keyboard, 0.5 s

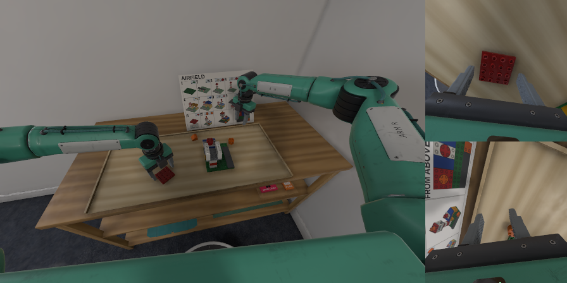R 152 476 609, 0 100 0, 63 0 -77, 46. L -212 527 325, -1 100 -1, 68 1 73, 77. Base. Camera 570, 0 73 69, 100 0 0

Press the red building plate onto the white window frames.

L> a1 f22
